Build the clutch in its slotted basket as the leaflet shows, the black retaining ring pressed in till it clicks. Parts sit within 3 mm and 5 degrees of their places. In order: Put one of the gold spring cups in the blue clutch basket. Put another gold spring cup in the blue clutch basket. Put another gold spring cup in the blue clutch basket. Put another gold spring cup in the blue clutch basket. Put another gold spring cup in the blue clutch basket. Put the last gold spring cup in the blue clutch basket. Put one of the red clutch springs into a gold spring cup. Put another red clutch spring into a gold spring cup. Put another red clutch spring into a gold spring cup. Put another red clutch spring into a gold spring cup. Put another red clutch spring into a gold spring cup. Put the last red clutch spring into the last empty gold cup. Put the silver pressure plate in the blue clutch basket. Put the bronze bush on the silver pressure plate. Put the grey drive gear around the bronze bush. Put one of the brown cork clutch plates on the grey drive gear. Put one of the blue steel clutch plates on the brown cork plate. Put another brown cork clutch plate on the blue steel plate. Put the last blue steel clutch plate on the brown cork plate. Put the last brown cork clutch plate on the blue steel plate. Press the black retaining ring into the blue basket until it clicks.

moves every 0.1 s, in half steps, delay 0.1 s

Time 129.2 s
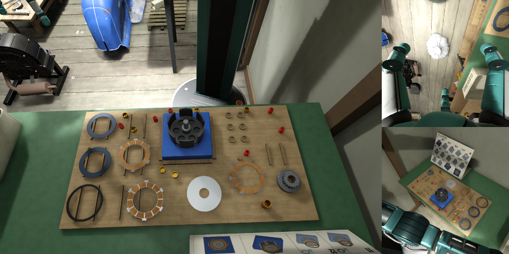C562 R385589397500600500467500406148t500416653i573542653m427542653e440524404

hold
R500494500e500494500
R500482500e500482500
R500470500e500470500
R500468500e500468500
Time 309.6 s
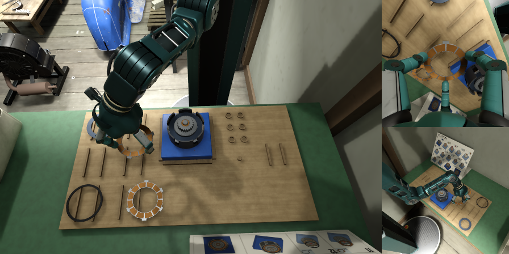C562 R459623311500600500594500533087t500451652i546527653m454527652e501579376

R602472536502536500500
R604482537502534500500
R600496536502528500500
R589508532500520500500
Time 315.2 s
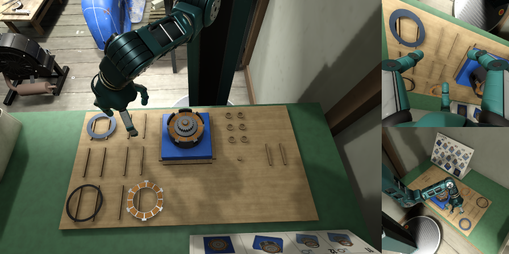C562 R449628330501600500598499482099t500442652i550529653m450529652e502580382

R403528514500520502500
R407530514500516502500
R417534512500510502500
R431536511
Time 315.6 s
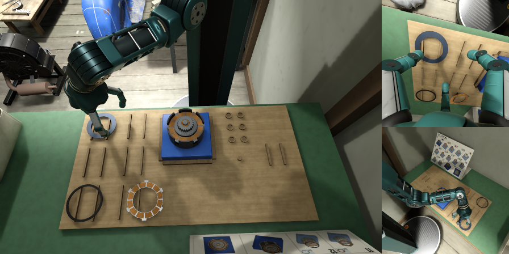C562 R429634333501600500595499469099t500442652i550529653m450529652e492578376

R455536508498502502500
R477532505
R492518502
R500506500500500502500
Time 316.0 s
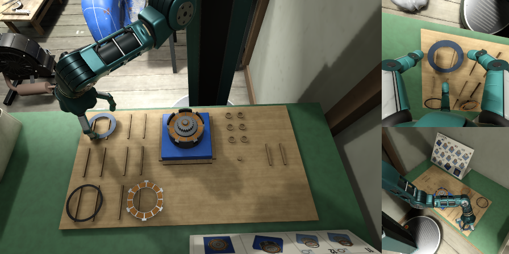C562 R420641335501600500595499468099t500442652i550529653m450529652e486575373

hold
hold
R500510500
R500522502500500498500
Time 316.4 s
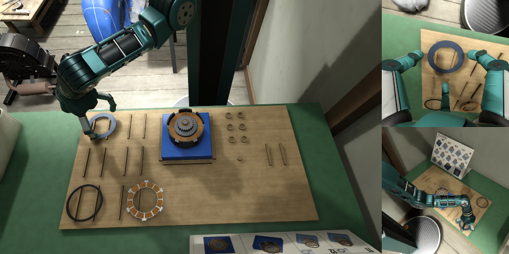C562 R420641334500600500595500468099t500442652i550529653m450529652e486575373

R502528502
R502526500
R500522500
R500516500
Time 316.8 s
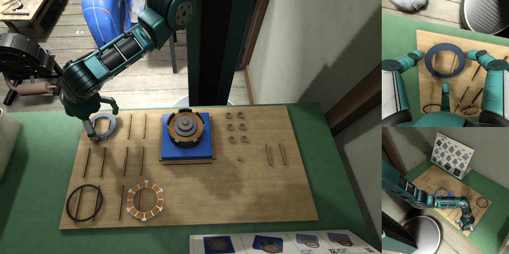C562 R421647335501600500595499468099t500442652i550529653m450529652e485575372

R500508500
hold
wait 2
Rt500504500i495497500m505497500
Rt500510500i490494500m510494500
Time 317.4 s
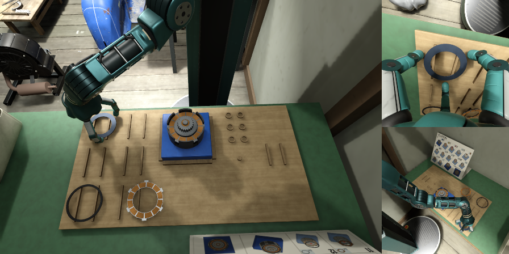C562 R421648335501600500595499468099t500442652i550529653m450529652e485575372

Rt500510500i490494500m511494500
Rt500511500i491495500m509495500
Rt500504500i496497500m504498500
Rt500504500i499500500m499500500
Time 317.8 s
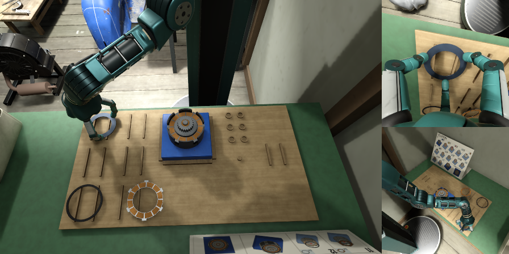C562 R421648335501600500595499468078t500454652i541524653m459524652e485575372

Rt500504499i493496499m507496499
Rt500510498i485491497m515491497
Rt500516496i478487494m522487494
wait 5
R502490500
R504468499
R516442497
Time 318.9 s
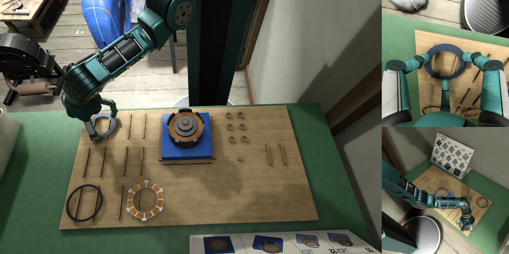C562 R421648335501600500595499468077t500455652i541524653m459524652e485575372

R536426494
R561428491500498500500
R581440487500494500500
R595456484502488500500
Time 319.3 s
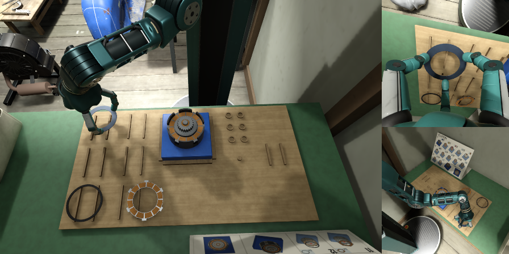C562 R428634333500600500595500468077t500455652i541524653m459524652e491577375

R601466483502484500500
R605472484500480500500
R605474484500478498500
R605476484500478498500
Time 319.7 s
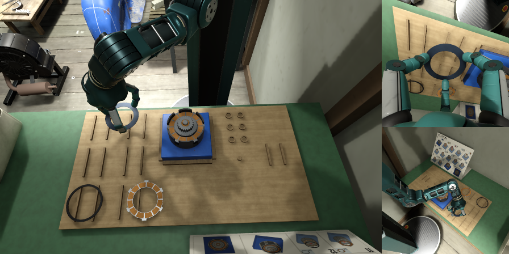C562 R448626330499600500598501479077t500455652i541524653m459524652e501580381

R605474482500478498500
R605476482500478500500
R605476482502480500500
R601484483502484498500
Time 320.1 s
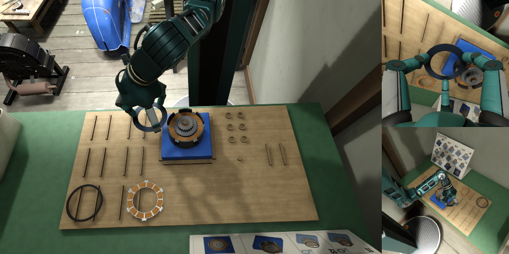C562 R470621326499600500600501494077t500455652i541524653m459524652e507581386

R595496484
R575510488500496498500
R545524492
R522526495
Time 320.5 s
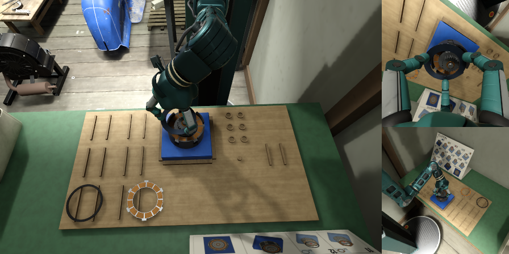C562 R489619323499600500600501502077t500455652i541524653m459524652e509581386

hold
R502504498
hold
R500500500
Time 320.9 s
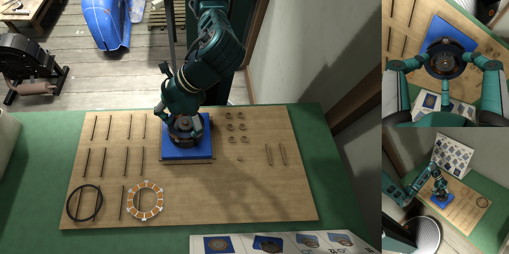C562 R491623322500600500600500502077t500455652i541524653m459524652e509581387

R500502500
R500506500500500498500
R500510500501500496500
R500512500
R500510500
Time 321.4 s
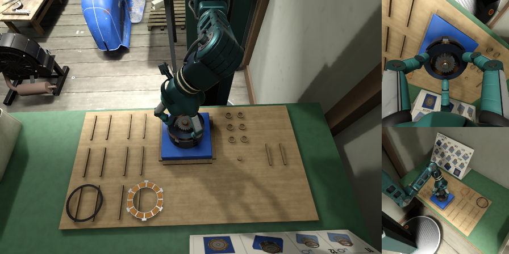C562 R491624322501600501600499502077t500455652i541524653m459524652e509581387

R500510500
R500508500
R500508502
R500508502
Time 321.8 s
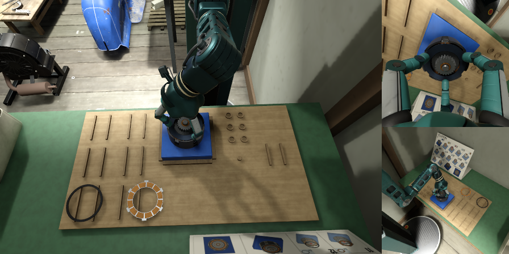C562 R491626322502600501600498502077t500455652i541524653m459524652e509581387

R500510500
R500512498
R500510500
hold
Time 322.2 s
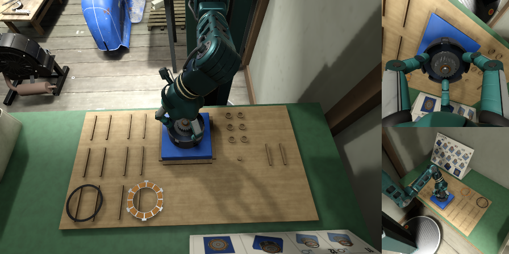C562 R491628322502600501600498502077t500455652i541524653m459524652e509581387

R500506500
hold
hold
R500500500
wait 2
